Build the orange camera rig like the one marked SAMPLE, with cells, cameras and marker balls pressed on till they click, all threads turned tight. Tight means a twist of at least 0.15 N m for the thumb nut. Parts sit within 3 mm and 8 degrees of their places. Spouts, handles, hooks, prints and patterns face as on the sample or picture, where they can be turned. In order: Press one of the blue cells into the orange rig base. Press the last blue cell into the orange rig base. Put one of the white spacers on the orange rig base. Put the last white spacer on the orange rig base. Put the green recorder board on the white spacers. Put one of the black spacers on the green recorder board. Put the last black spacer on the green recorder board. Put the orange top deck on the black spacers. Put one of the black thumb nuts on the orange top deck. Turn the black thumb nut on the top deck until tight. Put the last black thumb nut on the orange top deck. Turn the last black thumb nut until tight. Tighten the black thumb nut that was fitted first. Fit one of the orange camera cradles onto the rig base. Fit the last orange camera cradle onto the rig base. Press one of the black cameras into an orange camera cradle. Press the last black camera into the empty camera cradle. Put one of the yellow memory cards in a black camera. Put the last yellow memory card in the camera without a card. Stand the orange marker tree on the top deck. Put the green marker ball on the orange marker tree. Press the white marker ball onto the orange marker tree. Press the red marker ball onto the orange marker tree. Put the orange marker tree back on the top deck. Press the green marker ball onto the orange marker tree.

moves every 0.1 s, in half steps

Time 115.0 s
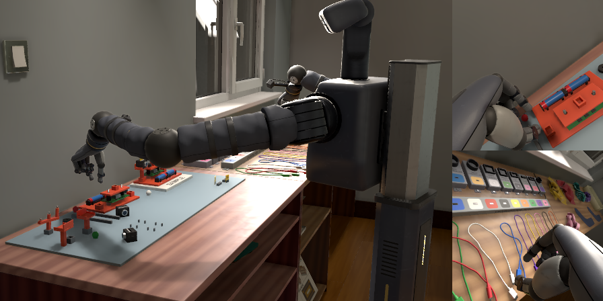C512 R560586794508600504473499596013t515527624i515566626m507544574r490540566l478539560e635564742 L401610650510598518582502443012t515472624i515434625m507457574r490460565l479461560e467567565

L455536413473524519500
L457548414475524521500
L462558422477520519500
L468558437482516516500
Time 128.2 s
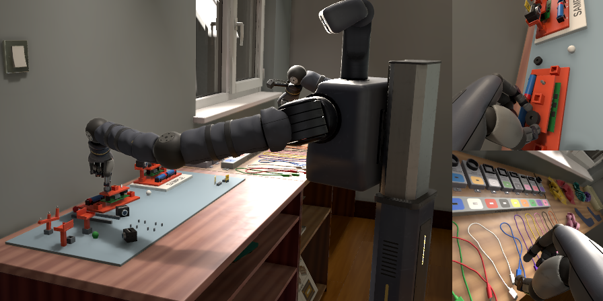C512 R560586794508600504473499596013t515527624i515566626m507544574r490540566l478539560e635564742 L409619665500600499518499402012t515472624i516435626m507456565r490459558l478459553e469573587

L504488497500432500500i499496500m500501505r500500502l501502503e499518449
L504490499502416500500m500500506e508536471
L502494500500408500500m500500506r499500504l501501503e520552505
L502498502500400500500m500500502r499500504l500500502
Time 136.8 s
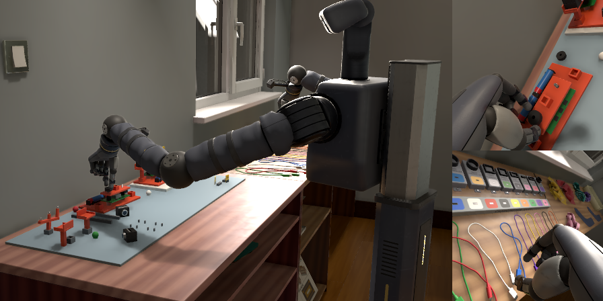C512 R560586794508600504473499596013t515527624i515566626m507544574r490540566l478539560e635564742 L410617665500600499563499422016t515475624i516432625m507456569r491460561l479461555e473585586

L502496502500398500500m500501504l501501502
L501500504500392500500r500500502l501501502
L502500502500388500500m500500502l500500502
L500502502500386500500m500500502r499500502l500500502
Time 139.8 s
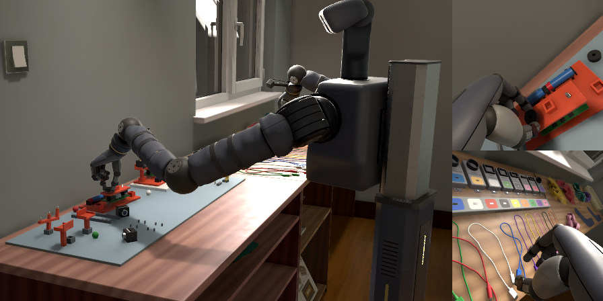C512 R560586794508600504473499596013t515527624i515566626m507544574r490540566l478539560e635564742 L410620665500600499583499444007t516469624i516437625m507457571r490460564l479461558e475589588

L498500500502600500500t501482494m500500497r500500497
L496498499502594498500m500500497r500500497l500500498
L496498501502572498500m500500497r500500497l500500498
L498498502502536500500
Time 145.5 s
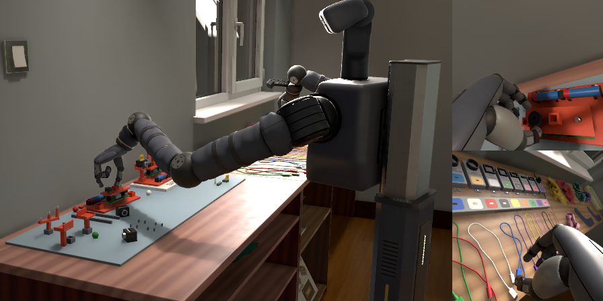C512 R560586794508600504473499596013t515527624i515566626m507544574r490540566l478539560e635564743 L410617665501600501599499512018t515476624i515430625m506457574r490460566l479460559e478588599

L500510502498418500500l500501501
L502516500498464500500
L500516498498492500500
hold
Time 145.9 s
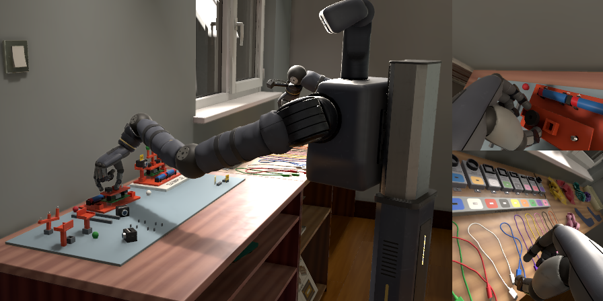C512 R560586794508600504473499596013t515527624i515566626m507544574r490540566l478539560e635564742 L410620665500600500593500537018t515476624i515430625m506457574r490460566l478461560e480585609

hold
hold
hold
Lt500499500i500501500
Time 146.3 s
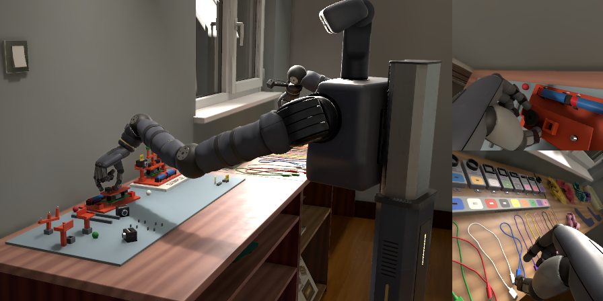C512 R560586794508600504473499596013t515527624i515566626m507544574r490540566l478539560e635564742 L410620665500600500593500537018t515476624i515430625m506457574r490460566l478461560e480585609

Lt500496500i500504500
hold
L502500500500506500500t500496500i500505500
L502500500500546500500t500497500i500505500
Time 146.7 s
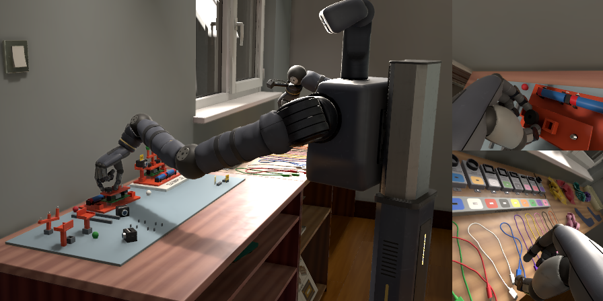C512 R560586794508600504473499596013t515527624i515566626m507544574r490540566l478539560e635564742 L410620665500600500593500535012t516473624i515434625m506457574r490460566l478461560e480585609

L502500498500588500500t499497500i500505500e481534411
L501500496500610500500t499497500i500500499
L500500498502614500500t499497500i500499499
L500500500502610498500t500498500i501506499
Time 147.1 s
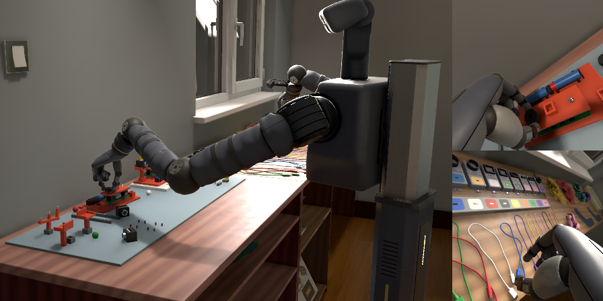C512 R560586794508600504473499596013t515527624i515566626m507544574r490540566l478539560e635564742 L410620665500600499589500455010t515470624i515433625m507457574r490460566l478461560e476590591

L498500500502606498500t501492498i502514497m500500498r500499498l500499498
L496500501502600500500t501486495i503520494m500500497r500500497l501500497e480470481
L496500501502594500500t501483494i503521493m500500497l501499497
L498498502502578500500t501482494i503519494m500500497r500500497l501499497
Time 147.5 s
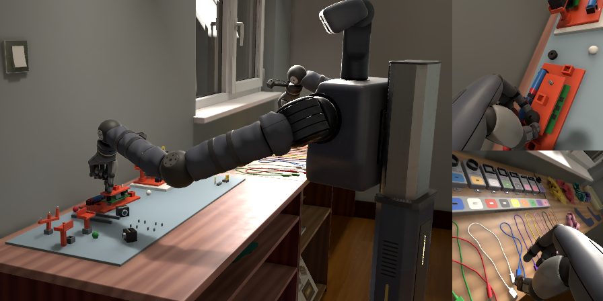C512 R560586794508600504473499596013t515527624i515566626m507544574r490540566l478539560e635565743 L410620665500600500539500408008t515470624i515438625m507457571r490460563l479460557e473585587

L500498502502544500500t501482494i503518494m500500497r500500497
Li503517494m500500497r500500497l500500498
Lt501486496i502513496m500500497r500500497l500500498
Lt501491498i501507498m500500497l500500498
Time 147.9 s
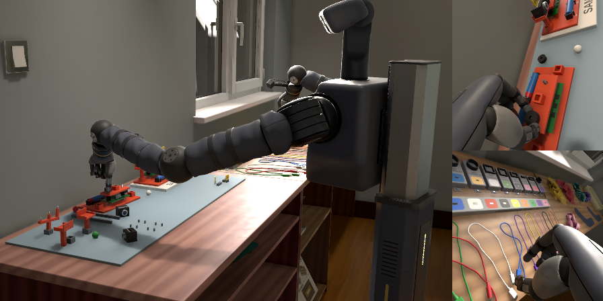C512 R560586794508600504473499596013t515527624i515566626m507544574r490540566l478539560e635565743 L410620665499600500527500404008t515470624i515438625m507457568r490460560l479460554e472583589

Lt500495499i500504499m500500499
Lt500499500i500501500m500500501r500500501l500500501
L500496500t500501500i500499500m500500502
L500492498t500502500i500498500
L502490498500486500500t500503500i500497500
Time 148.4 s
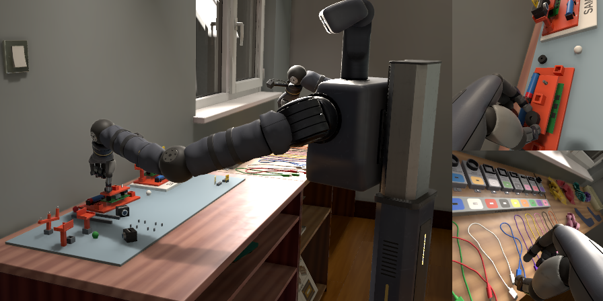C512 R560586794508600504473499596013t515527624i515566626m507544574r490540566l478539560e635565743 L410620665500600500527500404011t515472625i515436626m507457568r490460560l478460554e472582589

L502486498498450500500t500504500i500495500m500500501r500500501l501500501
L502488496498420498500t500503500m500500502r500500502l501501502e511530477
L502492498500404500500m500501503r500499503l501502503
L502498500502398500500m499501503r499499503
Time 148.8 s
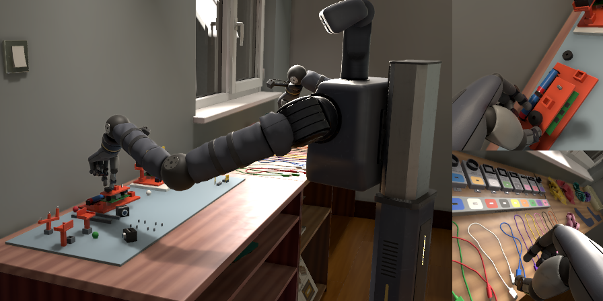C512 R560586794508600504473499596013t515527624i515566626m507544574r490540566l478539560e635564743 L410617664500600499563499423017t515476625i515431626m507457570r491460562l479460556e474587586

L502500502500392500500m499500502r500500502l500500502
L502500502500388500500m500500502r500500502
L499500504500386500500m500499502r500500502l500500501
L498506502498386500500l500500501
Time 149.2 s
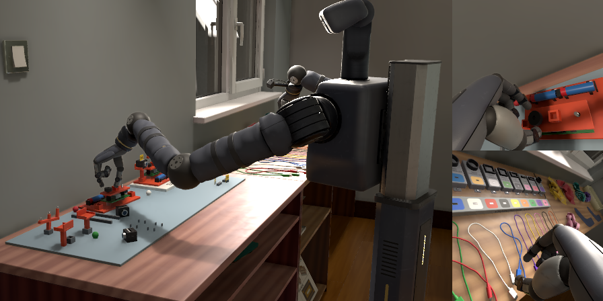C512 R560586794508600504473499596013t515527624i515566626m507544574r490540566l478539560e635564743 L410617665500600501600500501017t515476625i515430626m506457573r490459565l479461558e477588598

L498510502498418500500l500500501
L502516500498464500500
L501516496498492500500
hold
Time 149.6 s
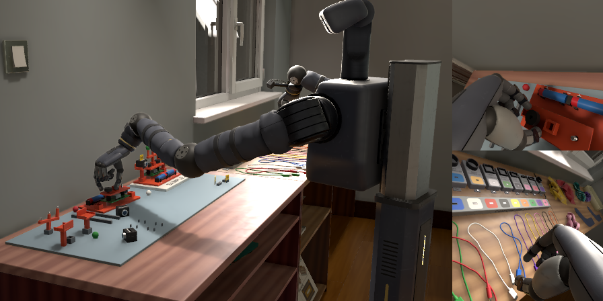C512 R560586794508600504473499596013t515527624i515566626m507544574r490540566l478539560e635564743 L410620665500600500593500537018t515476625i515430626m506457574r490459566l479461559e480584608

hold
L502500502
hold
hold
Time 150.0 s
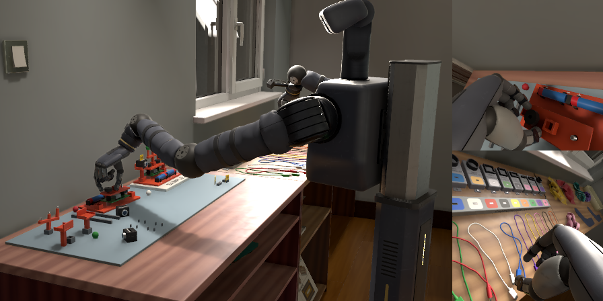C512 R560586794508600504473499596013t515527624i515566626m507544574r490540566l478539560e635564743 L410620665500600500593500537018t515476625i515430626m506457574r490459566l479461559e480584609

Lt500494500i500506500
L500500500500498500500
Li500506500
L500500500500508500500t500495500i500504500
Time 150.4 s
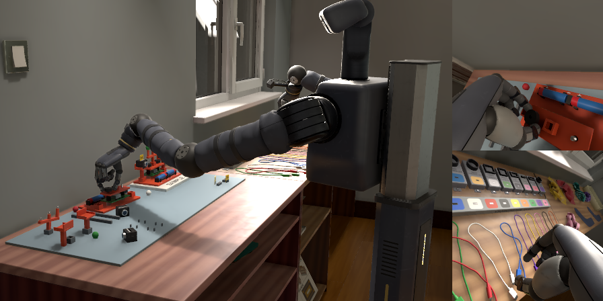C512 R560586794508600504473499596013t515527624i515566626m507544574r490540566l478539560e635564743 L410620665500600500593500538010t515471625i515435626m506457574r490459566l479461559e480584609

L502500500500548500500t500496500i500502499
L502502500500588500500t500499500i500504499e481534411
L502502498500610500500t501494498i502511497m500500499r500500499
L500500498500614498500t502487496i503518495m500500497r500500497l501500498
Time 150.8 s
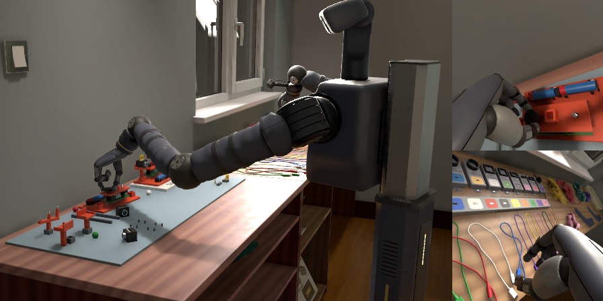C512 R560586794508600504473499596013t515527624i515566626m507544574r490540566l478539560e635565743 L410620665500600499600500495009t515469625i515435626m506456574r490459566l479461559e477589594

L500500498502610498500t502482494i504522493
L500500500502606500500t501483494m500500497r500500497l501500497
L498500500502600500500m500500497r500500497l501500497e482470482
L498500502502594498500m500500497
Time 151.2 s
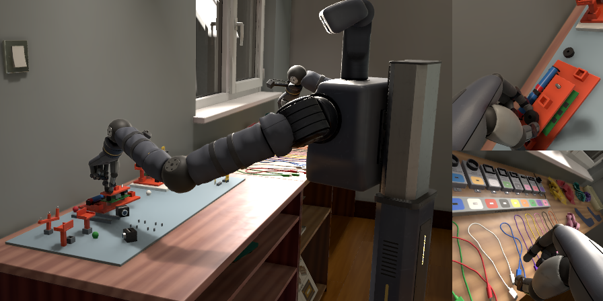C512 R560586794508600504473499596013t515527624i515566626m507544574r490540566l478539560e635564743 L410620665500600499566500425007t515469624i516437626m506456571r490459563l479461557e473587585

L498500502502578500500t503482494m500500497r500500497l500500498
L498498502502544500500i502519493m500500497r500500497l500500498
hold
Lm500500497r500499497l500499498
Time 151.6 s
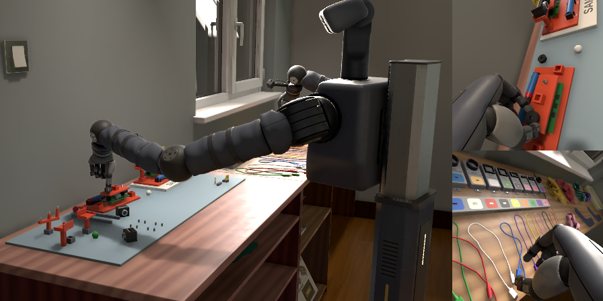C512 R560586794508600504473499596013t515527624i515566626m507544574r490540566l478539560e635564742 L409620665500600500527500404008t516470624i516438626m506456566r490460559l479461554e472582589

hold
Lt501488497i501511497r500500499
L502498500t500498500i500502500m500500501r500501501l500501501
Lt500501500i500499500m500500502
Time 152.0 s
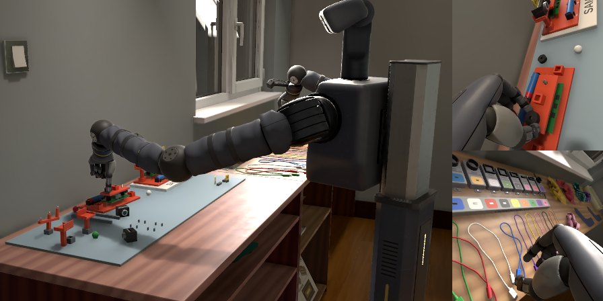C512 R560586794508600504473499596013t515527624i515566626m507544574r490540566l478539560e635564742 L410620665500600500528500404009t515471625i516437626m506456565r491460558l479461553e472582589

L502494498t500502500i500498500r500500501
L502488498500486500500t500503499i500497499
L502486498498452500500t500506499i500494499m500500502r500500502l501500501
L502486496498422500500t500504500m500500502r500500503l500500503e509530477
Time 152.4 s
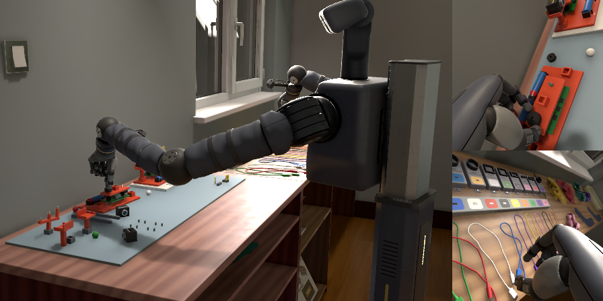C512 R560586794508600504473499596013t515527624i515566626m507544574r490540566l478539560e635564742 L410618665500600499549499413016t515475624i516432625m506456567r491460559l479461554e472583586

L502492498500406500500i499496500m500500502r500500504
L502496502502400500500m500500506r500500504l500500502
L501500504500394500500r499499503l501500502
L502502502500388500500r499500502
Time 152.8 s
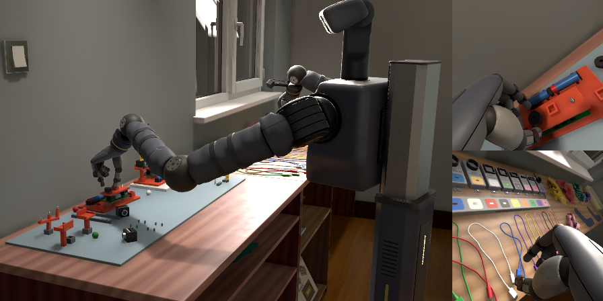C512 R560586794508600504473499596013t515527624i515566626m507544574r490540566l478539560e635565743 L410617665500600500595500469019t515477625i515430625m507456573r490459564l479461557e475588589

L500502502500386500500r500500502l500500502
L498506502498386500500m500500501
L500510502498414500500l500500502
L502516500498460500500r500500501
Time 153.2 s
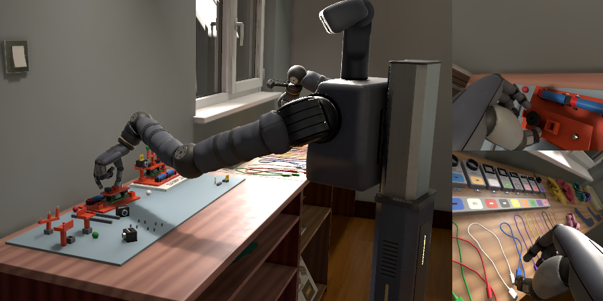C512 R560586794508600504473499596013t515527624i515566626m507544574r490540566l478539560e635565743 L410618665500600501593500536019t515477625i515430625m507457574r490460566l479461559e479584607

L501516496498490500500
hold
hold
L502500502
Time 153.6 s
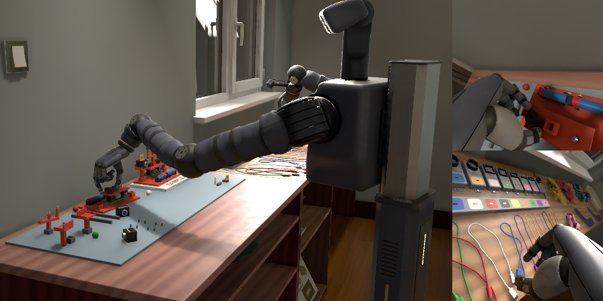C512 R560586794508600504473499596013t515527624i515566626m507544574r490540566l478539560e635565743 L410620665500600500593500537019t515477625i515430625m507457574r490460566l479461560e479584608

hold
hold
Lt500494500i500505500
hold
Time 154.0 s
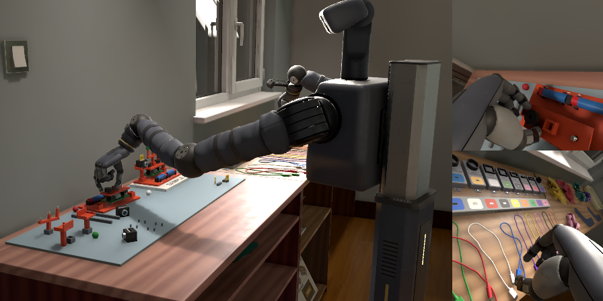C512 R560586794508600504473499596013t515527624i515566626m507544574r490540566l478539560e635565743 L410620665500600500593500537015t515474625i515432625m507457574r490460566l479461560e479584608

Li500505500
L500500500500506500500t500495500i500505500
L500500500500546500500t500496500i500505500e486516452
L502500500500588498500t500496500i500500499
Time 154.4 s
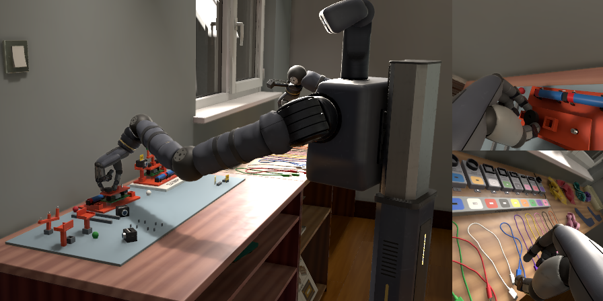C512 R560586794508600504473499596013t515527624i515566626m507544574r490540566l478539560e635564743 L410620665500600500597500525009t515469625i515435626m507457574r490460566l479461560e478586604

L502502496500610498500t500496498i501506498
L500502498500614500500t501489496i502513496m500500497r500500497l500499498
L498500498502610500500t501484494i503520494l501500497
L500500500502606500500t501483495i503520494m500500497r500500497l501500497
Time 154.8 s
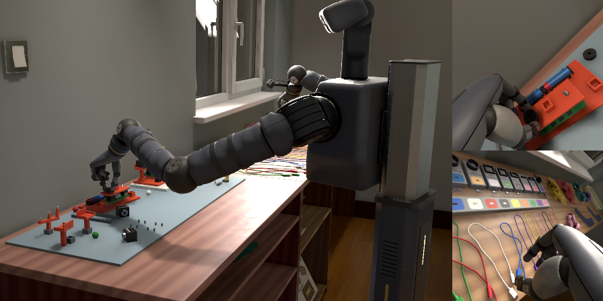C512 R560586794508600504473499596013t515527624i515566626m507544574r490540566l478539560e635564742 L410620665500600499579499439007t516468624i515436625m507456572r490460564l479461557e475589587

L498500500502600500500m500500497r500500497l501499497e481470479
L498498502502594498500i503518494m500500497r500500497l501500497
L498498502502578498500t502482494m500500497r500500497l500500498
L498498504502544500500t501482494m500500497r500500497l500500498
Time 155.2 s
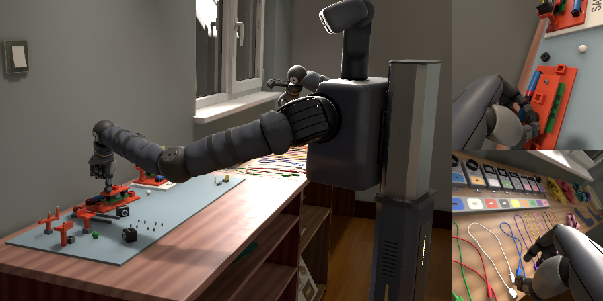C512 R560586794508600504473499596013t515527624i515566626m507544574r490540566l478539560e635564742 L410620665500600500530500405007t516469624i515437625m507456568r491460560l479461554e472582588

hold
Lm500500497r500499497l500499498
L502498500500500500500
Lt500489497i502510497r500500499
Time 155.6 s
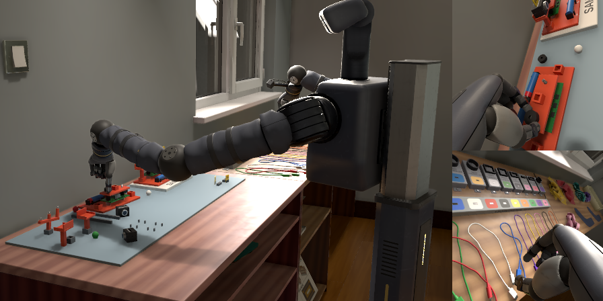C512 R560586794508600504473499596013t515527624i515566626m507544574r490540566l478539560e635564742 L409620665500600500528500404007t516469624i515437625m507456565r491459557l479460552e472581589

L500498500t500498500i500502500m500500501r500501501l500500501
L500496500t500501500i500499500m500500502
L500492500t500502500i500498500r500500501l500501501
L500490500500486500500t500503500i500497500
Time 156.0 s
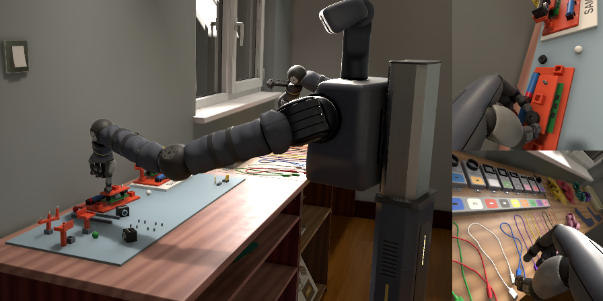C512 R560586794508600504473499596013t515527624i515566626m507544574r490540566l478539560e635564742 L409620665500600500528500404011t516471625i515435625m507456566r491460559l479460553e472581589

L500486498500452500500t500505500i500495500m500500501r500500502l500500501e505522478
L502488496498422500500t500505500i500496500m500501503r500500503l500500503
L502490498500406500500m499500505r500500504
L502496500500400500500m499500506r499500504l500500503
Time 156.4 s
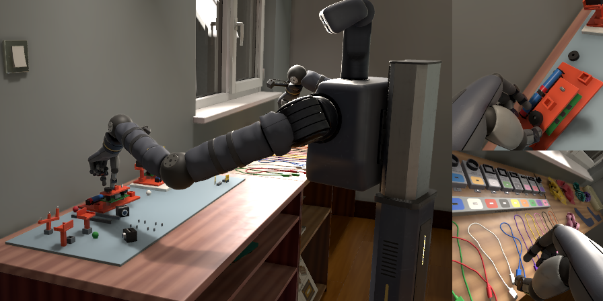C512 R560586794508600504473499596013t515527624i515566626m507544574r490540566l478539560e635564742 L410617665500600499570500428018t516476625i515430625m507457570r491460561l478460556e473586585

L502500502500394500500r499499503l500500503
L501500504500390500500r500500502l500500502
L499502504500386500500m500500501r500500502l500500502
L498504502498386500500l501500501
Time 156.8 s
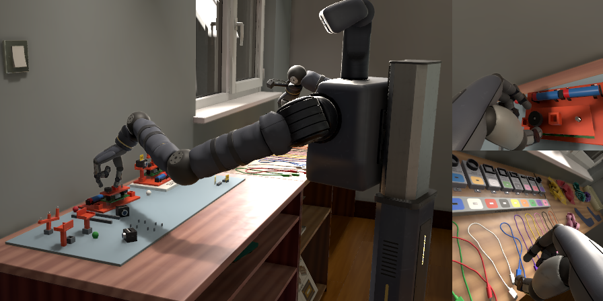C512 R560586794508600504473499596013t515527624i515566626m507544574r490540566l478539560e635564743 L409617665500600501600499510018t516477625i515430625m506457574r490460565l478461559e476586597

L500510500498414500500
L502516500498458500500
L500516498t499499500
hold
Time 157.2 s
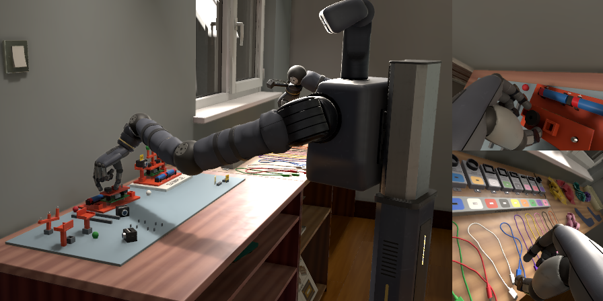C512 R560586794508600504473499596013t515527624i515566626m507544574r490540566l478539560e635564742 L409620665500600500593500538018t515476625i515430625m506457574r490460566l479460559e479583609

hold
hold
L502502500
Lt500498500
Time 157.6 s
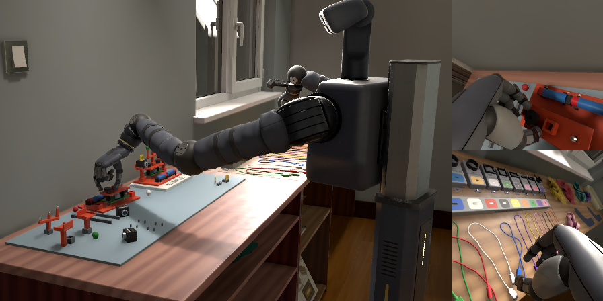C512 R560586794508600504473499596013t515527624i515566626m507544574r490540566l478539560e635564742 L410620665500600500593500537017t515476625i515430625m506457574r490460566l479460559e479583609

Lt500494500i499505500
hold
Lt500494500i500505500
Lt500495500i501506500
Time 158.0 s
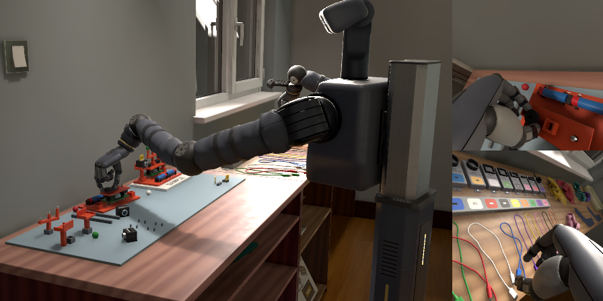C512 R560586794508600504473499596013t515527624i515566626m507544574r490540566l478539560e635564742 L410620665501600500593500537010t515470625i515434626m506457574r490460566l479460559e479583609

L502500500500530500500t500499500i501506500
L502500500500574500500t501495498i501505498e482530421
L502502498502604500500t502489496i502512496m500500498r500500498l500500498
L502502498502614500500t502482494i503518493m500500497r500500497
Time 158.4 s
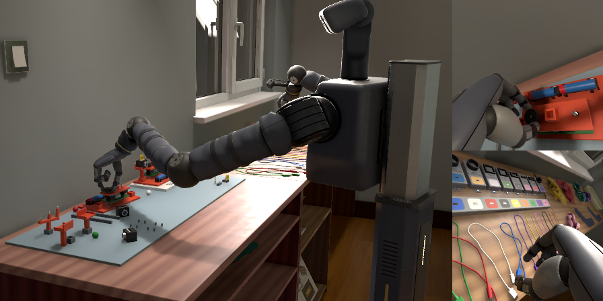C512 R560586794508600504473499596013t515527624i515566626m507544574r490540566l478539560e635564743 L410620665500600500598500483007t516468624i516435625m506457573r490460565l479460558e476588596

L502500498500612500500t501482494i503519493l501500497
L502498500500608500500m500500497r500500497
L500498500502602498500m500500497r500500497l501499498e484474472
L498498500502596498500m500500497l500500498
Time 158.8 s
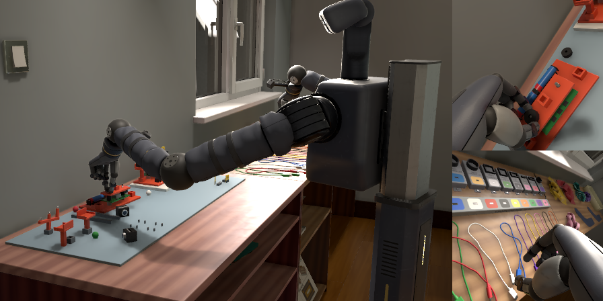C512 R560586794508600504473499596013t515527624i515566626m507544574r490540566l478539560e635564742 L410620665500600499558499419007t515468624i516436625m506457569r490460561l479460555e473586585

L496498501502588500500i502518494m500500497r500500497l500500498
L498498502502558500500
L500498502502524500500m500500497r500499497l500499498
hold
